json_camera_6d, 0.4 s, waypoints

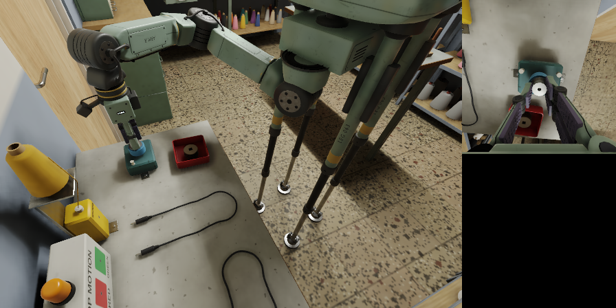R -271 -40 626, -1 68 74, -48 -65 59, 23. Base. Camera 530, 1 -67 -74
{"arm": {"position": [-0.271, -0.040, 0.626], "rotation": [-0.879, 0.345, -0.329, -0.476, -0.650, 0.592], "gripper": 0.023}, "base": [0.000, 0.000, 0.000]}

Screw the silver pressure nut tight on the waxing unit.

{"arm": {"position": [-0.271, -0.040, 0.626], "rotation": [-0.974, -0.175, 0.144, 0.226, -0.717, 0.660], "gripper": 0.013}, "base": [0.000, 0.000, 0.000]}
